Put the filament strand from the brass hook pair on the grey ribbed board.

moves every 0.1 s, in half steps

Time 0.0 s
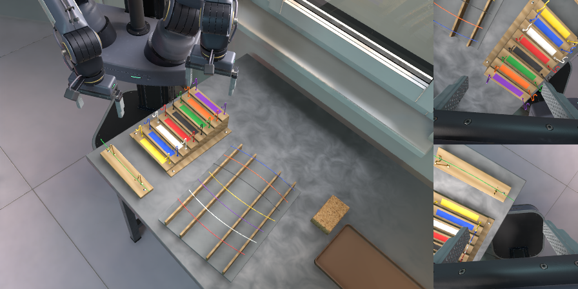C556 R430705415500600500402500520110e387615473 L506691429500600500402500521110e511604502

R498498502 L498498502500500500460
R487498511 L482502495498494500460
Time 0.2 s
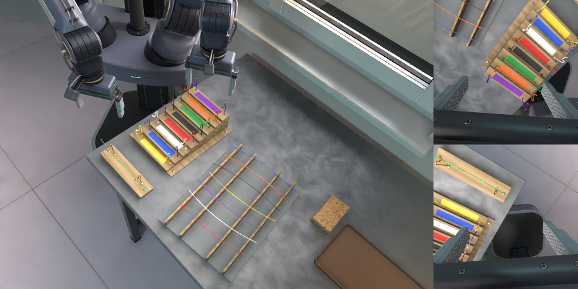C556 R430705415500600500402500520110e387615473 L506691429500600500402500520110e511604502

R470500522 L457506481498484500460
R449500537 L426512467496472498500
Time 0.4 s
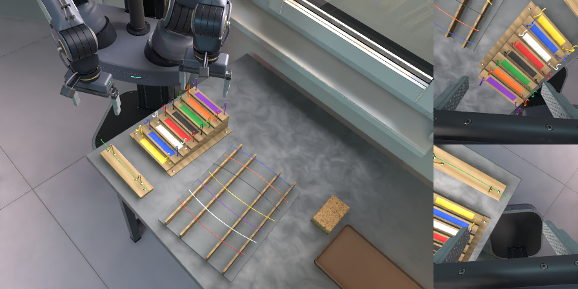C556 R427705417499600501402499520110e385613475 L502691427500600499401500515109e512604499

R435498548 L403518453494464498500
R428498553 L391522448492460497460
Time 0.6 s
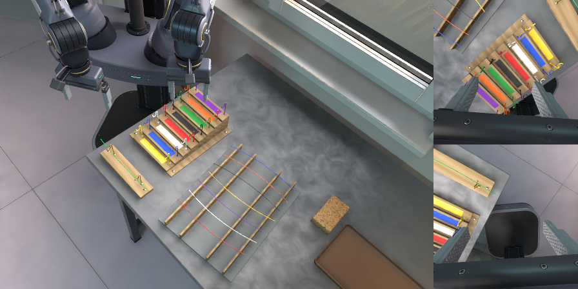C556 R420705422500600500402500520110e380610480 L492694422502600498400502502080e512604492

R426498555 L389524448492456499460
R426498555 L389526448494456500473
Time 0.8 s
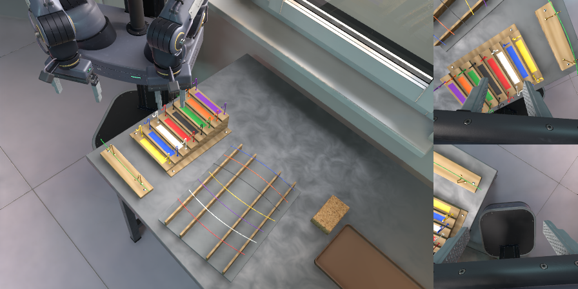C556 R412705428500600500402500520110e374608486 L480696416503600496401502485051e510605482

R426498555 L389528446494458500500
R439500546 L393532447492458499500
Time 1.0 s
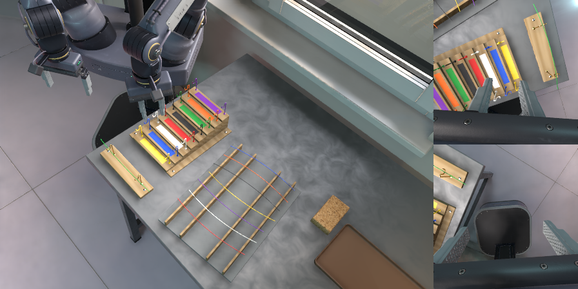C556 R402705435500600500402500520110e370606492 L464701408505600494406502466039e505607471

R453500537 L391538446492456499500
R475498520 L399546449492456499500
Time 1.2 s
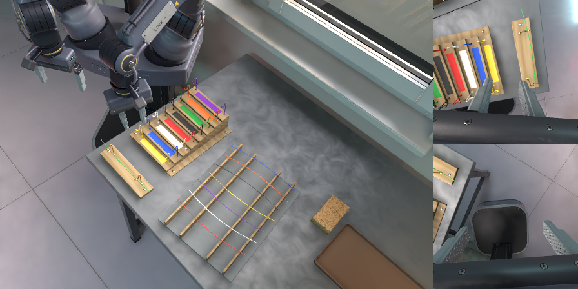C556 R398705438500600500402500520110e367605497 L452705402507600492413502450039e497610461

R489498509 L405558449492456497500
L431560461492464497500
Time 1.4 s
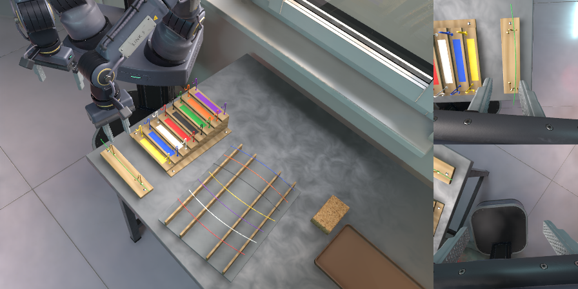C556 R397705439500600500402500520110e366605498 L443712397509599491422502437039e488614452

L462554475494474500500
L487536489496484502500
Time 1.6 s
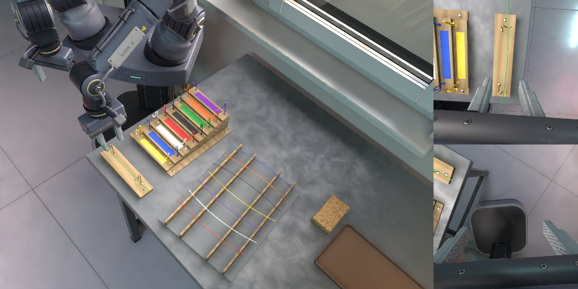C556 R397705439500600500402500520110e366605498 L439718395510599491428501431039e481618448

L498514496
hold
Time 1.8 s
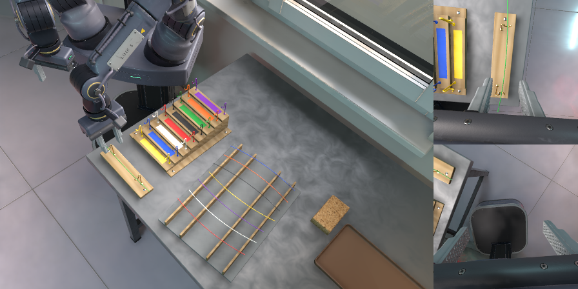C556 R397705439500600500402500520110e366605498 L439719394510599490429500430039e480618447

hold
hold
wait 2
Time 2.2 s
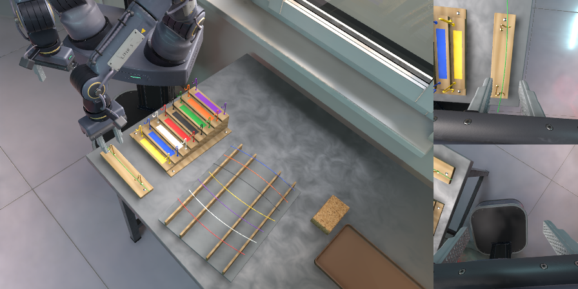C556 R397705439500600500402500520110e366605498 L439719394510599490429500430039e480618447

R500498502 L502498504
hold
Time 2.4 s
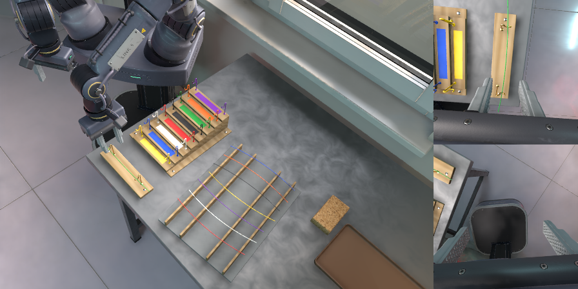C556 R397705439500600500402500520110e366605498 L439719394510599490429500430039e481618447

hold
L502502500
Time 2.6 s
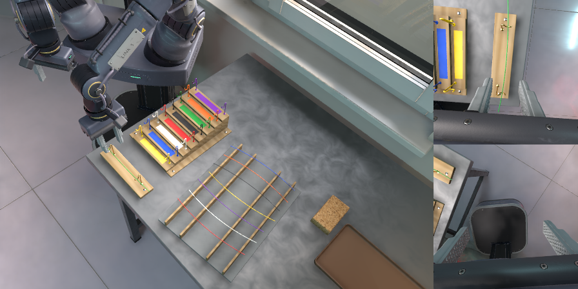C556 R397705439500600500402500520110e366605498 L439719394510599490429500430039e481618447

L508526495
L515552487
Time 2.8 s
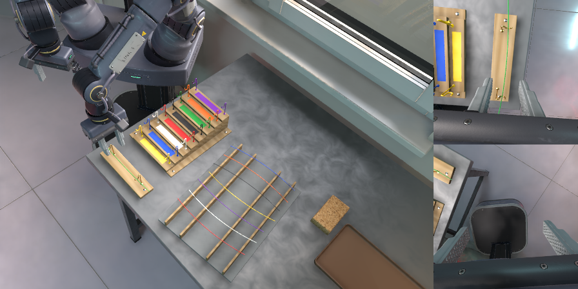C556 R397705439500600500402500520110e366605498 L440721394510599490429500430039e480619446

L519570483502500502500
L517574485
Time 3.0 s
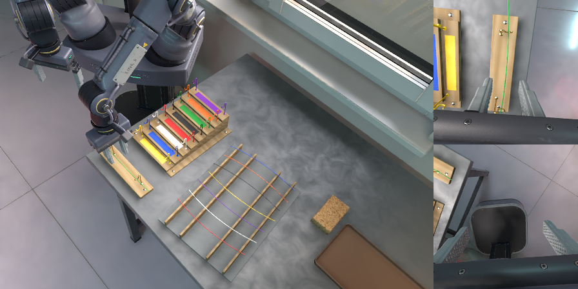C556 R397705439500600500402500520110e366605498 L443731391509599491429500430039e480623442

L513560491
L506540496
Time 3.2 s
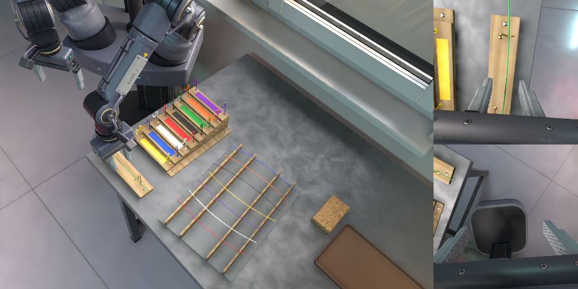C556 R397705439500600500402500520110e366605498 L444736390509599491429500430039e478626439

L502518500
hold
